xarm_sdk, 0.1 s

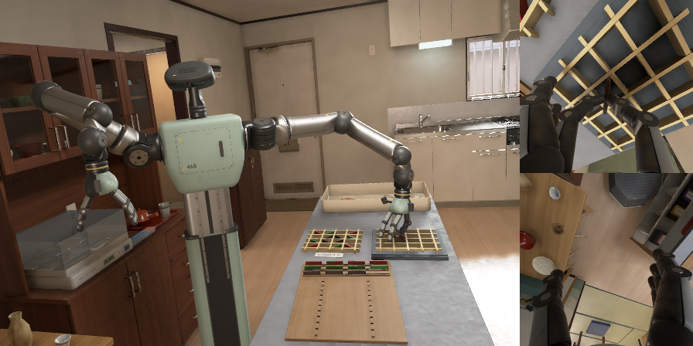R 444 -326 357, 0 0 -100, 0 100 0, 126, tips 0 -75 145, 23 74 147, 0 74 147, -23 74 147. L 256 705 65, 0 -12 -99, -28 95 -11, 0, tips 0 9 144, 23 -78 145, 0 -8 146, -23 -78 145. Base. Camera 1659 -128 687, -96 20 -20, 23 97 -11
right.set_servo_cartesian([444.1, -326.2, 356.9, 180.0, -0.1, -180.0])
right.set_gripper_position(850)
right.move_thumb(0.0, -75.3, 145.1)
right.move_index(23.0, 73.6, 146.7)
right.move_middle(0.0, 73.6, 146.7)
right.move_ring(-23.0, 73.6, 146.7)
left.set_servo_cartesian([256.0, 705.0, 64.6, -173.5, -1.6, -164.1])
left.set_gripper_position(0)
left.move_thumb(0.0, 9.0, 144.2)
left.move_index(23.0, -77.8, 144.7)
left.move_middle(0.0, -8.1, 146.4)
left.move_ring(-23.0, -78.0, 144.9)
base.move(0.0, 0.0, 0.0)

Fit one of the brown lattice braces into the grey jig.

right.set_servo_cartesian([444.8, -326.0, 356.6, 179.9, 0.0, -180.0])
left.set_servo_cartesian([258.2, 705.6, 60.1, -173.3, -4.7, -164.1])
left.set_gripper_position(3)
left.move_thumb(0.0, -10.4, 133.9)
left.move_index(23.0, -78.4, 144.7)
left.move_middle(0.0, 22.8, 127.6)
left.move_ring(-23.0, -78.2, 144.8)
